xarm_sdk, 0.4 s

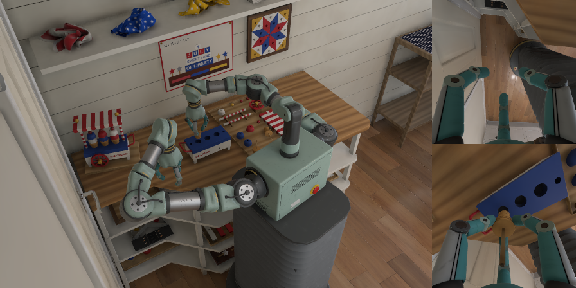R 576 34 167, 0 -1 -100, -95 -32 1, 33, tips 0 -25 146, 21 12 145, -21 12 145. L 304 338 279, 0 0 -100, 43 -91 0, 60, tips 0 38 147, 33 -18 146, -33 -19 147. Base. Camera -633 795 1395, 59 -43 -68, -62 -79 -4
right.set_servo_cartesian([575.6, 34.3, 166.6, 179.7, -0.2, -71.5])
right.set_gripper_position(200)
right.move_thumb(0.0, -25.1, 145.7)
right.move_index(21.2, 12.1, 145.4)
right.move_middle(-21.4, 12.1, 145.4)
left.set_servo_cartesian([303.9, 337.9, 279.4, 179.8, 0.0, 25.2])
left.set_gripper_position(357)
left.move_thumb(0.0, 38.0, 146.7)
left.move_index(32.8, -18.4, 146.2)
left.move_middle(-32.6, -19.0, 146.6)
base.move(0.0, 0.0, 0.0)

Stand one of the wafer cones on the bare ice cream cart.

right.set_servo_cartesian([577.3, 38.4, 160.5, 180.0, -0.1, -70.0])
right.set_gripper_position(113)
right.move_thumb(0.0, -14.0, 141.5)
right.move_index(7.8, 3.6, 139.4)
right.move_middle(-7.9, 3.6, 139.4)
left.set_servo_cartesian([303.9, 336.9, 279.7, 179.9, 0.0, 25.1])
left.set_gripper_position(358)
left.move_thumb(0.0, 38.3, 146.0)
left.move_index(33.2, -18.5, 146.3)
left.move_middle(-32.8, -18.5, 146.3)
base.move(0.1, 0.0, 0.0)
